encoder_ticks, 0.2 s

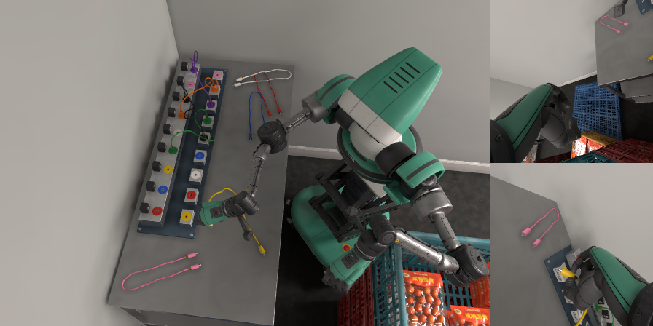R joints 90 3 -61 57 15 -96 42, 700 -83 126, 2 -42 -91, 97 -21 11, 1, tips 18 35 106, 18 58 108, 7 45 63, -10 43 56, -22 41 51. L joints 110 75 -63 114 76 -97 24, 483 345 281, 2 26 -97, -100 9 0, 11, tips 17 -28 106, 18 -65 108, 6 -44 74, -10 -40 66, -22 -39 60. Torso joints 191. Base. Camera 846 467 1412, -25 -45 -86, -86 51 -2
3067,2080,1350,2691,2220,952,2526,1,18,35,106,18,58,108,7,45,63,-10,43,56,-22,41,51,3304,2899,1333,3348,2912,943,2317,11,17,-28,106,18,-65,108,6,-44,74,-10,-40,66,-22,-39,60,191,0,0,2048

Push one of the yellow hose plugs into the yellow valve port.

3096,2076,1313,2638,2207,976,2431,0,22,62,87,26,31,85,7,45,63,-10,43,56,-21,41,52,3304,2899,1333,3348,2912,944,2316,12,18,-27,107,18,-66,107,6,-44,74,-10,-40,66,-21,-39,60,191,0,0,2048
